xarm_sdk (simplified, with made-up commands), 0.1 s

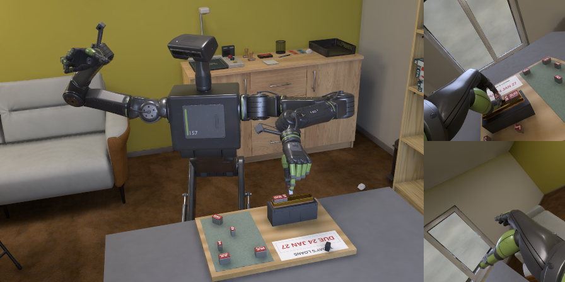R 380 -316 526, 83 55 -2, 54 -81 22, 96, tips 15 -12 123, 21 106 124, 4 106 125, -13 107 122, -28 104 102. L 507 300 137, 38 -8 -92, -90 -25 -35, 6, tips 15 -31 124, 16 -59 125, 7 -45 63, -10 -42 56, -22 -42 51. Base. Camera 1630 185 820, -90 -9 -42, -7 100 -6
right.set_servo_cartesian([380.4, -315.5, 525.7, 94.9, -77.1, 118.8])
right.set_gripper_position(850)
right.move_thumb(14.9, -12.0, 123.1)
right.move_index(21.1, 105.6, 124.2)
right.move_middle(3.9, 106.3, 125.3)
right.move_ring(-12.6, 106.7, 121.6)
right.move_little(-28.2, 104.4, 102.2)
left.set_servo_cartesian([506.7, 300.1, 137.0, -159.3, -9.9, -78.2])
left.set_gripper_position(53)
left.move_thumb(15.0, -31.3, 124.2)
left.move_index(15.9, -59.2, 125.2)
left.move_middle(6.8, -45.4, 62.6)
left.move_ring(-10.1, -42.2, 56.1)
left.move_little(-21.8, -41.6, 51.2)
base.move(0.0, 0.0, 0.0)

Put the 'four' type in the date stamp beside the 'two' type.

right.set_servo_cartesian([380.6, -315.6, 525.6, 94.9, -77.1, 118.8])
left.set_servo_cartesian([506.7, 299.5, 133.6, -159.3, -9.9, -77.7])
left.set_gripper_position(0)
left.move_thumb(16.0, -42.0, 121.1)
left.move_index(17.6, -49.1, 121.9)
left.move_middle(6.8, -45.4, 62.5)
left.move_ring(-10.5, -41.8, 56.5)
left.move_little(-21.3, -41.1, 51.6)
base.move(-0.1, 0.0, 0.0)
